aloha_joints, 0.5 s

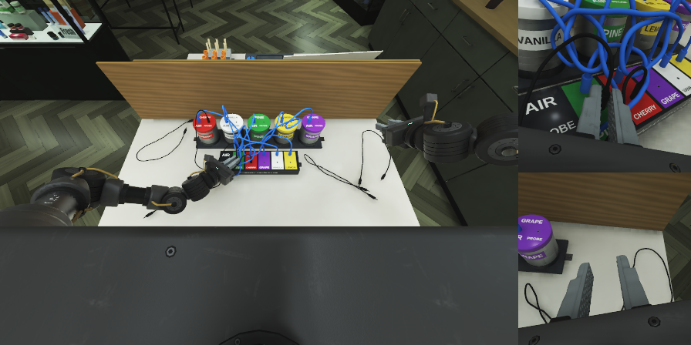R joints 84 81 -102 132 -29 -47 -85, 517 -419 267, 80 0 -60, 19 -95 25, 28. L joints 44 39 -111 106 44 -25 -134, 496 100 78, 75 -58 -32, -61 -79 -1, 9. Torso joints 830. Base. Head 0 63. Camera 113 0 706, 46 0 -89, 0 -100 0
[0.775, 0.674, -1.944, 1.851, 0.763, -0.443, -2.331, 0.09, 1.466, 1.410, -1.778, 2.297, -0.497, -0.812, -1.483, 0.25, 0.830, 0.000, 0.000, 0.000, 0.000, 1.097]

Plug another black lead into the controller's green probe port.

[0.765, 0.666, -1.943, 1.825, 0.764, -0.429, -2.323, 0.00, 1.467, 1.409, -1.778, 2.295, -0.499, -0.811, -1.482, 0.25, 0.830, 0.000, 0.000, 0.000, 0.000, 1.097]
